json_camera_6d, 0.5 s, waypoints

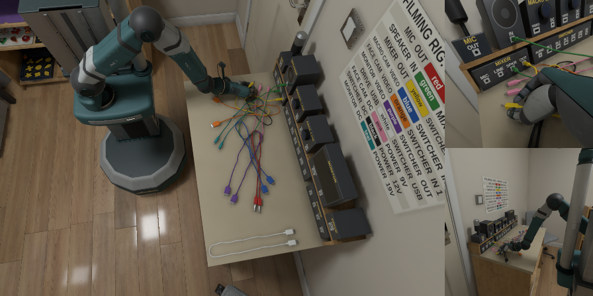R 129 -289 1187, 51 -39 77, 78 59 -21, 5, tips 16 32 124, 15 61 125, 6 44 77. Base. Camera 996, 4 -38 -92
{"arm": {"position": [0.129, -0.289, 1.187], "rotation": [0.374, -0.705, -0.602, 0.777, 0.593, -0.211], "gripper": 0.005, "thumb": [0.016, 0.032, 0.124], "index": [0.015, 0.061, 0.125], "middle": [0.006, 0.044, 0.077]}, "base": [0.000, 0.000, 0.000]}

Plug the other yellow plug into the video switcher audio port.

{"arm": {"position": [0.129, -0.289, 1.187], "rotation": [0.373, -0.706, -0.602, 0.778, 0.592, -0.212], "gripper": 0.000, "thumb": [0.015, 0.036, 0.124], "index": [0.016, 0.055, 0.125], "middle": [0.006, 0.044, 0.075]}, "base": [0.000, 0.000, 0.000]}
